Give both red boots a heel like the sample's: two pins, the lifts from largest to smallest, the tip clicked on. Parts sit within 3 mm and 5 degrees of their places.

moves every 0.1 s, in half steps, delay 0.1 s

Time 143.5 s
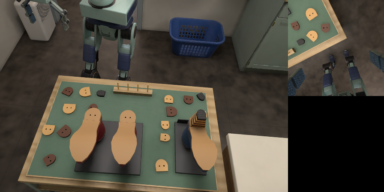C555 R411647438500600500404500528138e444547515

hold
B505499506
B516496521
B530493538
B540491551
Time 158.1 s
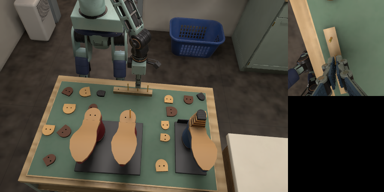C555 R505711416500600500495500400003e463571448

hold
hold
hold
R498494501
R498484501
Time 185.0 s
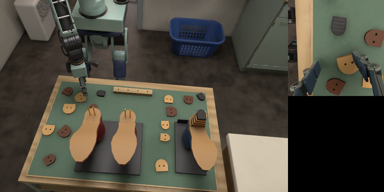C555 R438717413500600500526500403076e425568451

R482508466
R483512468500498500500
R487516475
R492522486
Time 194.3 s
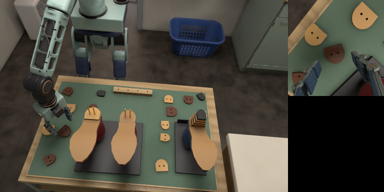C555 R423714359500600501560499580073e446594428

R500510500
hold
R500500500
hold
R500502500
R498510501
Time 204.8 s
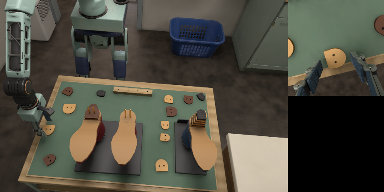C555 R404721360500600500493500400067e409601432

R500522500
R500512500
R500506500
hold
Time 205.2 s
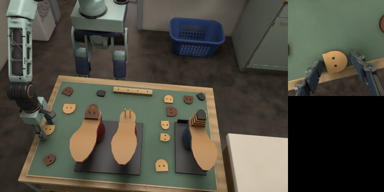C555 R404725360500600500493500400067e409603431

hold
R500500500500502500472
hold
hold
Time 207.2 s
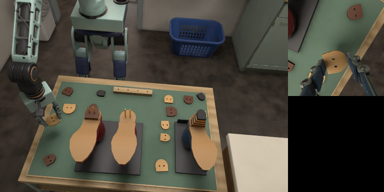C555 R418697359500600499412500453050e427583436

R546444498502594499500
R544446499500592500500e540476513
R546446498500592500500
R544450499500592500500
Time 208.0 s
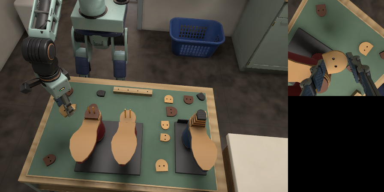C555 R438673359500600500440500580050e446574442

R545462501500582500500
R539472503500568500500
R531482505500552500500
R520494502500534500500
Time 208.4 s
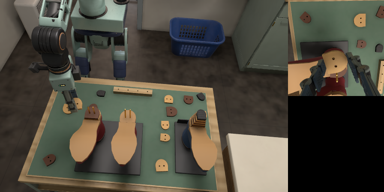C555 R447666359500600500492500600050e453573444

R513502502500520500500
hold
hold
hold
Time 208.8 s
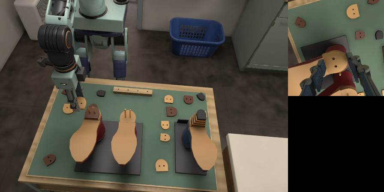C555 R449666359500600500505500600050e454573444

R513502499
R526504501
R535506500
R537506499
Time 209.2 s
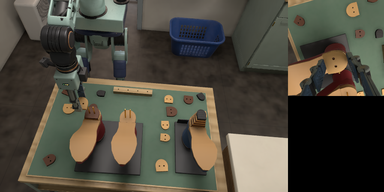C555 R453666359500600500505500600050e456573444

R530508499
R521510499
R512508500
R504508500
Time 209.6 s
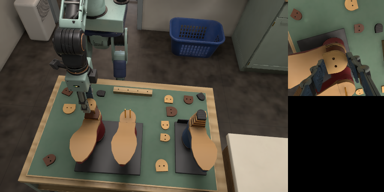C555 R459668359500600500505500600050e458574444

R500508500
R500510500
R500512500
R500514500
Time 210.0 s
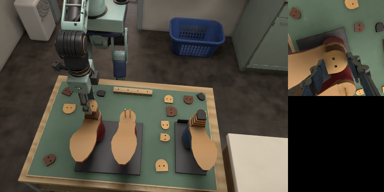C555 R459670359500600500505500600050e458575443

hold
hold
R498500501
hold
hold
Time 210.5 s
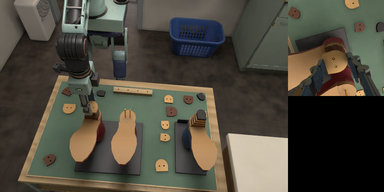C555 R459672359500600500505500600050e458575443

hold
R500516500
R500532500
R502538499
R502534499
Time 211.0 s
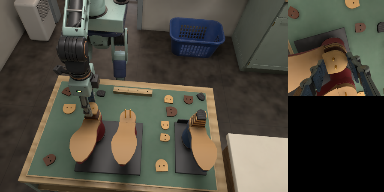C555 R459676359500600500505500600050e459576442

R501526502
R500516500500500500511
hold
hold
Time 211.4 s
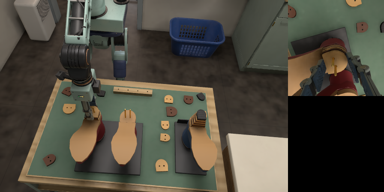C555 R459681359500600500505500600051e459578441

R500500500
hold
hold
R500494500
R497486499
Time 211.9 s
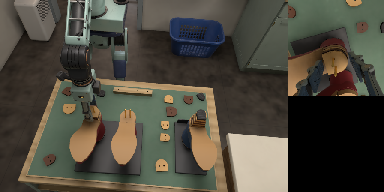C555 R459681359500600500505500600061e459578441

R489474497500498500500
R476470498500492500500
R453472512500482500500
R436482529500470500504
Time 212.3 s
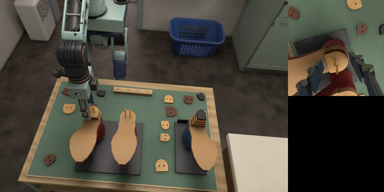C555 R455676359500600500500500600061e456575443

R429502556500460500500
R431522580500452500500
R438538591500450500500
R440550594501448502500
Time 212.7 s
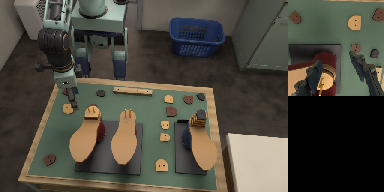C555 R440678373500600499469501595065e447565452

R441560593503446501500
R445564591502448499500
R448568589500450500500
R450572588501450502500
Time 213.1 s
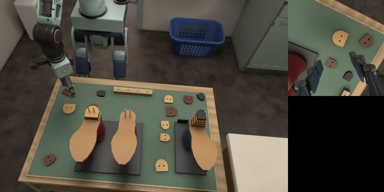C555 R427691394500600499434501575065e439561458

R453574581503454501500
R460574573502460499500
R467566557500468500500
R478554537501478502500
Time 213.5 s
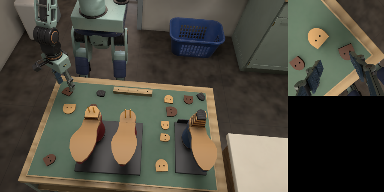C555 R419706409500600500415500552065e432562457

R489540521501488502500
R493526509500494500500
hold
R500502500
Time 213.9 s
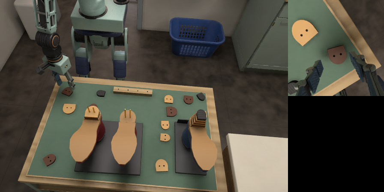C555 R415715415500600500409500542065e427566453

R502500499
hold
R500502500
R497510499
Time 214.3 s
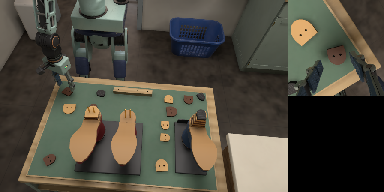C555 R415715415500600500409500542065e427566452

R497522499
R497530499
R497532499
R500528500
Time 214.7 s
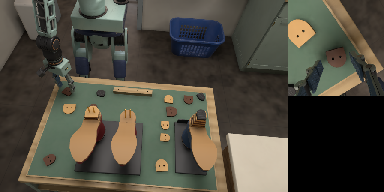C555 R415720415500600500409500542065e425570448

R500522500500498500500
R500514500
R499506498
hold
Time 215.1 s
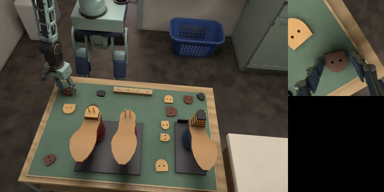C555 R415725415500600500409500541065e425573446

hold
R500500500500500500471
hold
hold
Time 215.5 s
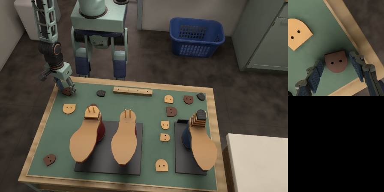C555 R415725415500600500409500541054e425573446

hold
hold
hold
hold
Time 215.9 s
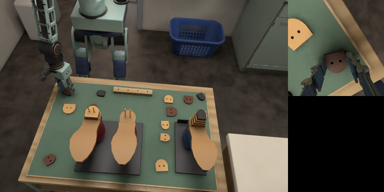C555 R415725415500600500409500541048e425573446

hold
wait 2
R500494500
R500484500
R502464496
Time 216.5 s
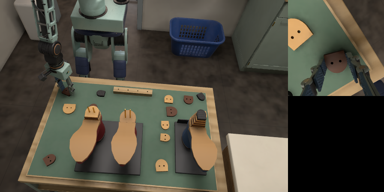C555 R415724415500600500409500541048e425572447

R507442491
R515422479500496500500
R525408464500492500500
R533402450503490501500
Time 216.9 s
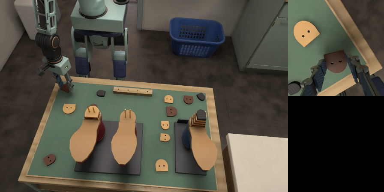C555 R417710411500600499408500539048e430563457

R541404443503490501500
R545410436500490500500
R547416430500488500500
R551422425500488500500
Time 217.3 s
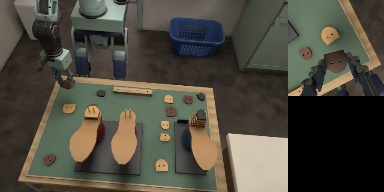C555 R426689398500600500405500532048e437558462

R553426422500488500500
R557432420499486498500
R558438417499486498500
R562446412500486500500
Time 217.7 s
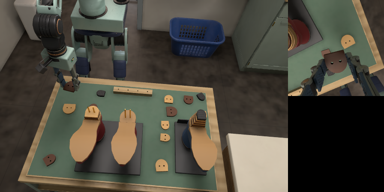C555 R438673381500600500402500522048e440561457

R562456409500486500500
R561470410500486500500
R558482414499484498500
R550498428497488499500
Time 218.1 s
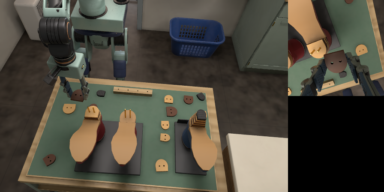C555 R451663361500600501401499511048e445573443

R535510446497492499500
R523514468497494499500
R510514482
hold
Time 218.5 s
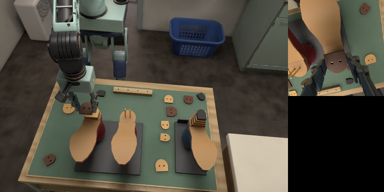C555 R458665351500600500400500505048e448580437

R502502499
hold
hold
R501502509500498500500
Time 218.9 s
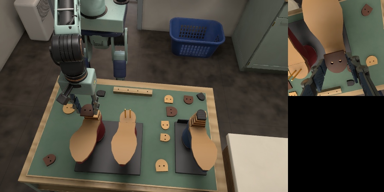C555 R459666351500600500400500505048e448580437

R501504518
R501504525
R502506527
R503508524
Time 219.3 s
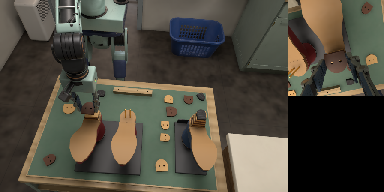C555 R459667355500600499400500505048e448576441

R502508515
R501510509
R499510503
R500508500
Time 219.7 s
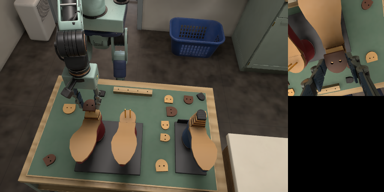C555 R459669358500600500400500505048e448574442

R500510500
R500512500
R500514500
hold
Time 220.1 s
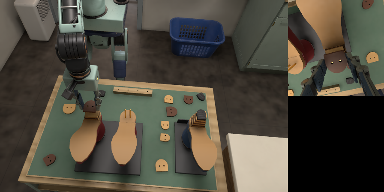C555 R459671358500600500400500505048e448575441

hold
R500500500
hold
R500502500
R500512500
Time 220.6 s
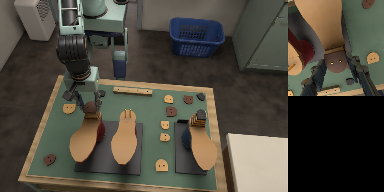C555 R459672358500600500400500505048e448575441

R500524500e493508492
R500530500
R500526500
R500518500
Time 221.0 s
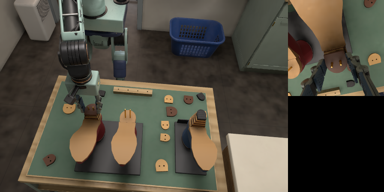C555 R459678358500600500400500505048e447577440

R500512500500500500515
hold
R500502500
hold
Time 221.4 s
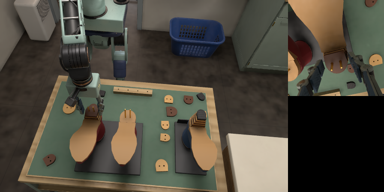C555 R459679358500600500400500505063e447578439

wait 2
R500494500
R501486502
R503474510500502500500
R510466520500504500500
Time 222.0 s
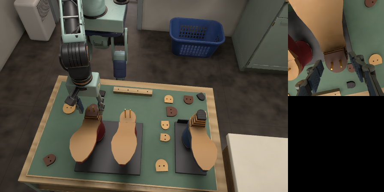C555 R460677358500600500400500505063e447576440

R530470538500506500500
R553484554502506499500
R578504561500504500500
R590522558501504502500
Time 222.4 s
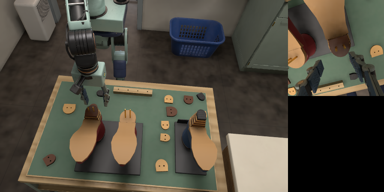C555 R468672367500600500400500509063e451569448

R598536556
R597540549
R598542551
R599542553
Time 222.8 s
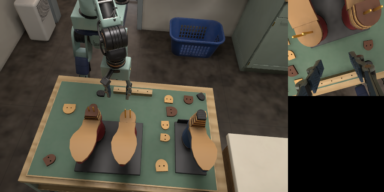C555 R487679378499600500401499510063e459568450

R601544552
R597546549499498498500
R594550549
R596552548
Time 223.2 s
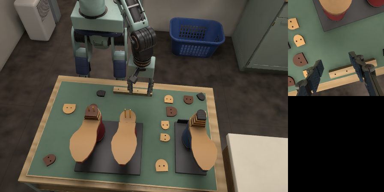C555 R511690390499600500400499510063e472572451

R596556548
R591556543
R585556540
R576556538
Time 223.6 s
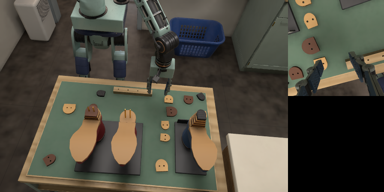C555 R532703401499600500400499509063e486580451

R560550530499498498500
R543544521
R523532512
R509520504
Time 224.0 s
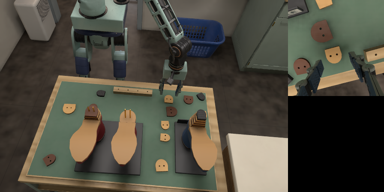C555 R544712406499600500400499509063e493586451

R503510501
hold
hold
hold
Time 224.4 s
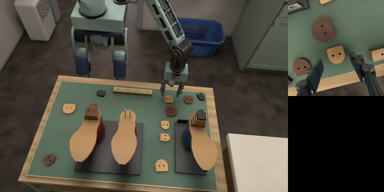C555 R545715407500600500400500509063e494588451

R499510498
R498522497
R497532495
R498534497
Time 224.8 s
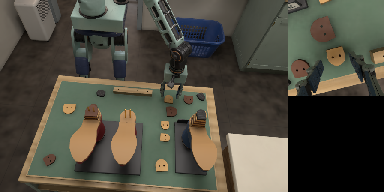C555 R544719406500600500400500509063e495591450

R499528498
R500520500
R500512500
R500506500
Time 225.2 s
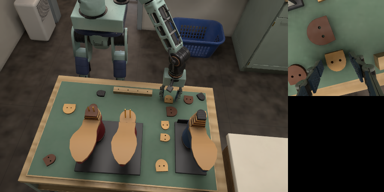C555 R544724406500600500400500509063e496594448

hold
R500502500500502500470
hold
hold
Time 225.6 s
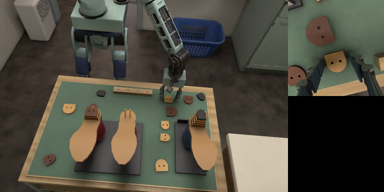C555 R544725406500600500400500510052e496594448

hold
hold
hold
hold
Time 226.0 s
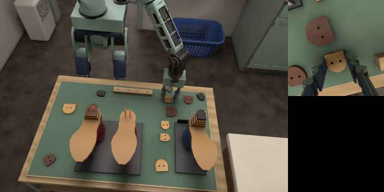C555 R544725406500600500400500509044e496594448

hold
hold
hold
R500492500
R498482501
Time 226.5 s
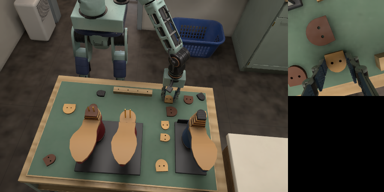C555 R544725406500600500400500509044e496593448

R491464496
R481444488
R459428473502498499500
R440422461
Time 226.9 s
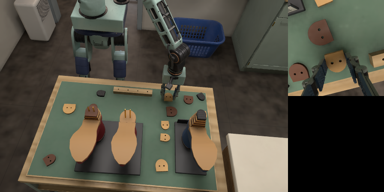C555 R541715404500600500400500509044e491586450

R426422453
R419424450501500502500
R415428448
R416432445501498502500
